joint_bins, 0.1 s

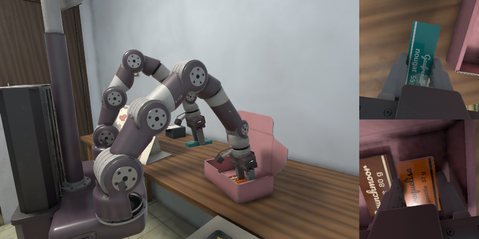R joints -9 35 5 99 -4 27 12, 530 -121 41, 23 0 -97, 1 -100 0, 49. L joints -8 16 2 112 -3 36 10, 467 140 140, 23 0 -97, 0 -100 0, 35. Torso joints 592. Base. Camera 20 -713 446, 37 91 -20, 92 -38 -3

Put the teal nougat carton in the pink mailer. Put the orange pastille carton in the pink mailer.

128 129 129 128 127 126 129 129 128 128 128 128 128 128 128 88 128 128 128 128
